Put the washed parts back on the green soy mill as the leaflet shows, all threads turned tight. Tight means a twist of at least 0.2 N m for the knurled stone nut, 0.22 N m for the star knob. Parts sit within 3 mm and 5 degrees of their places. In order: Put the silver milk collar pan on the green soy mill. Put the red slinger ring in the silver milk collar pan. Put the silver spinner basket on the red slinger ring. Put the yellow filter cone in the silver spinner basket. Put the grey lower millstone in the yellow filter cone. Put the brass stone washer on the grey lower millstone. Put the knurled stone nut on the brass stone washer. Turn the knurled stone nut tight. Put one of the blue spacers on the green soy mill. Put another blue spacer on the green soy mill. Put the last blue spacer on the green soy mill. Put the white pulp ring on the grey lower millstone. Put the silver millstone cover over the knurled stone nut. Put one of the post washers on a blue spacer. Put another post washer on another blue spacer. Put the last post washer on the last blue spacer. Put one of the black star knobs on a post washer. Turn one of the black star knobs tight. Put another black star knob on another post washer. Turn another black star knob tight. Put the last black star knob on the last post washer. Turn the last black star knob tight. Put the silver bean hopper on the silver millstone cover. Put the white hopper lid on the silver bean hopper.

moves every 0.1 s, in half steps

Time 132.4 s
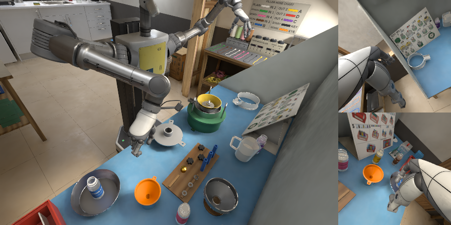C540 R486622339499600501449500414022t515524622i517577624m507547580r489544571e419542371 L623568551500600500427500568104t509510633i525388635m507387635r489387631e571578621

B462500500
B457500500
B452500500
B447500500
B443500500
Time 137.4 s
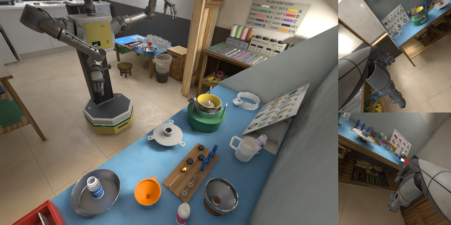C540 R405653463512593465534463414022t515524622i517577624m507547580r489544571e333553479 L503568662500600500427500568104t509510633i525388635m507387635r489387631e450577733

R540538516487468493500
R540536516489468493500
R537534514489470493500e526534497
R525524509493480493500e534516506
R518524516499486494500e573482530
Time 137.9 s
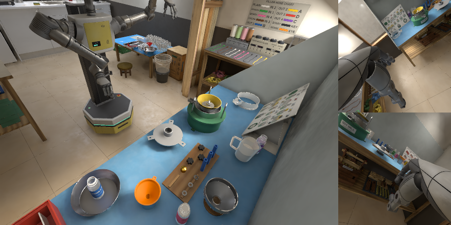C540 R416662466526589462552454428022t515524622i517577624m507547580r489544571e341560478 L503568662500600500427500568104t509510633i525388635m507387635r489387631e450577733

R514520516498488496500e653438589
R510502501494494497500e667432614
R511490493492498499500e611462588
R506496497e555490546
Re522500518
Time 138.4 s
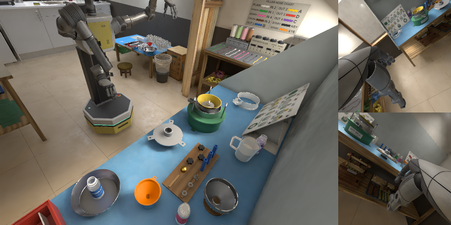C540 R419664467530587461555451433022t515524622i517577624m507547580r489544571e371549497 L503568662500600500427500568104t509510633i525388635m507387635r489387631e450577733

hold
hold
hold
hold
hold
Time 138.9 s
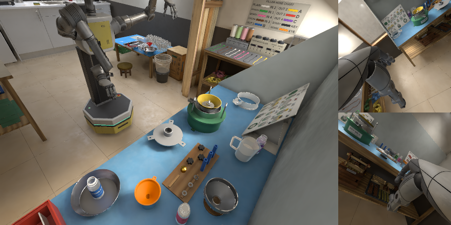C540 R419664467530587461555451432022t515524622i517577624m507547580r489544571e372549498 L503568662500600500427500568104t509510633i525388635m507387635r489387631e450577733

R496504500 L496500500
R496510500e502512500 L496508500e500508500
R498516500e502518502 L496516500e500516498
R498520500e500524502 L498520500e502522498
R498526500e500528500 L498526500e502526498
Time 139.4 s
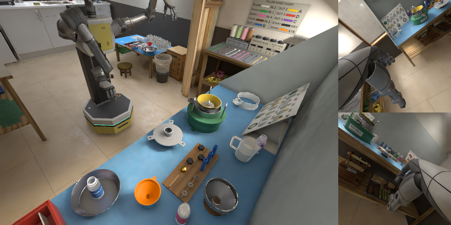C540 R419668467530587461555451432022t515524622i517577624m507547580r489544571e372553498 L503572662500600500427500568104t509510633i525388635m507387635r489387631e450581733

R498534500e502536500 L496532500e500532500
R498540500e502542500 L496538500e500538500
R498544500e502548498 L496544500e500544500
R498550500e504552498 L496548500e500546502
R498548500e504550498 L496546500e500544500
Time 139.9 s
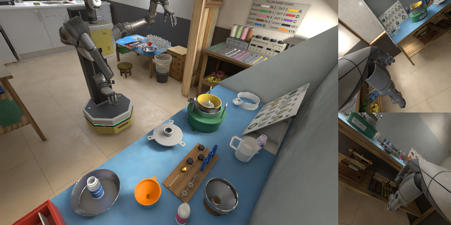C540 R419681467530587461555451432022t515524622i517577624m507547580r489544571e372565498 L503585662500600500427500568104t509510633i525388635m507387635r489387631e450592733

R496542500e502546500 L498542500e500542500
R496538500e500540500 L498538500e500538498
R498538500e500540500 L496536502e500538498
R498538500e500540500 L496536500e500538498
R498542500e502546500 L496542500e500542500
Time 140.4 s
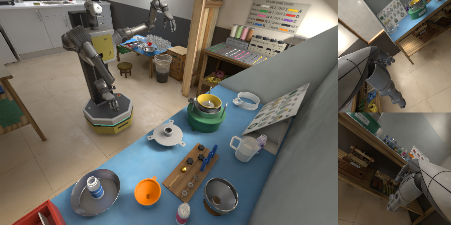C540 R419692467530587461555451432022t515524622i517577624m507547580r489544571e372577498 L503596662500600500427500568104t509510633i525388635m507387635r489387631e449604733

R498542500e502544500 L498540500e500542500
R498540500e502544500 L498540500e500540500
R498538500e502540500 L496538500e500538498
R498538500e502540500 L496536500e502538498
R498536500e502538500 L496534500e500536498
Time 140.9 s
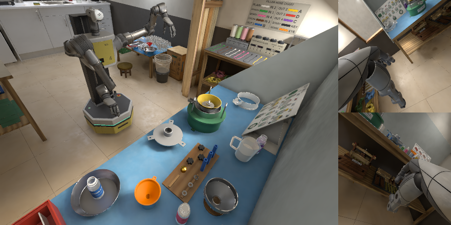C540 R419703467530587461555451432022t515524622i517577624m507547580r489544571e373588498 L503607662500600500427500568104t509510633i525388635m507387635r489387631e450615733

R498536502e500538500 L498536500e500536500
R498536502e500540500 L498536502e500538500
R498538500e502540500 L498536502e500538498
R498538500e502540500 L496536500e500538500
R498534500e500536502 L496534500e500534498
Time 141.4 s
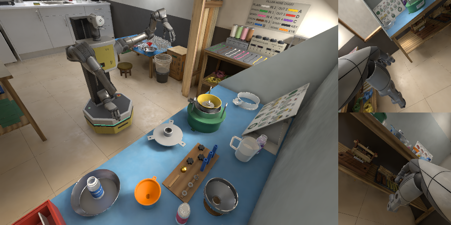C540 R419714467530587461555451432022t515524622i517577624m507547580r489544571e373599498 L503618662500600500427500568104t509510633i525388635m507387635r489387631e449626733

R498538500e500540502 L496536500e500538498
R498544500e502546500 L498542500e502542498
R498542500e502544500 L498542500e502542500
R498538500e500540500 L496536500e500538500
R498540500e500542500 L496538500e500540500
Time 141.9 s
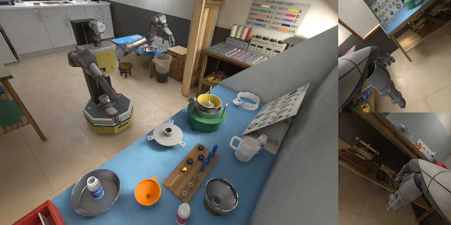C540 R419725467530587461555451432022t515524622i517577624m507547580r489544571e372610498 L503629662500600500427500568104t509510633i525388635m507387635r489387631e449637733

R498542500e502544500 L498542500e500542500
R498540500e502542500 L498540500e500540500
R498536500e500540500 L496536500e500538498
R498538500e500540500 L496536500e502538498
R498540500e502542500 L498538500e500540500
